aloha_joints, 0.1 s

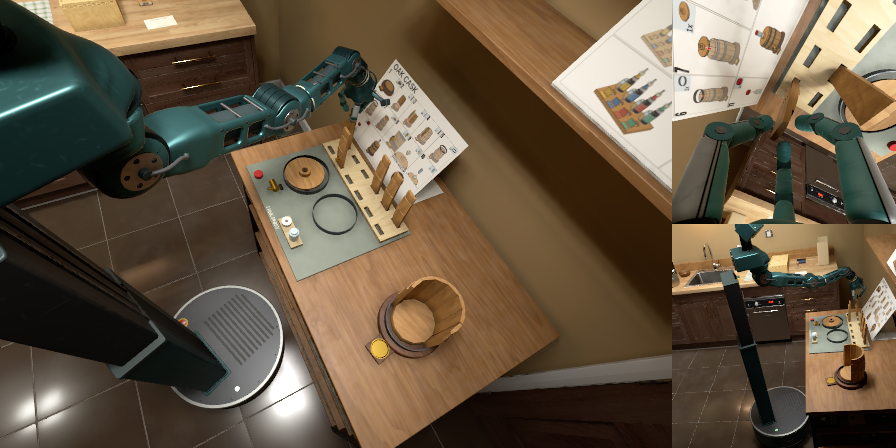R joints -6 62 33 -13 -53 -146, 754 69 187, 12 15 -98, -93 35 -7, 31, tips 0 -24 153, 21 12 152, -21 12 153. Torso joints 811. Base. Camera 34 -405 925, 43 26 -86, 68 -72 12
[-0.104, 1.086, 0.584, -0.235, -0.920, -2.550, 0.21, 0.000, -0.024, 0.153, 0.021, 0.012, 0.152, -0.021, 0.012, 0.153, 0.811, 0.000, 0.000, 0.000]

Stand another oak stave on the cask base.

[-0.104, 1.087, 0.583, -0.235, -0.920, -2.549, 0.19, 0.000, -0.021, 0.153, 0.019, 0.011, 0.152, -0.018, 0.011, 0.153, 0.812, 0.000, 0.000, 0.000]
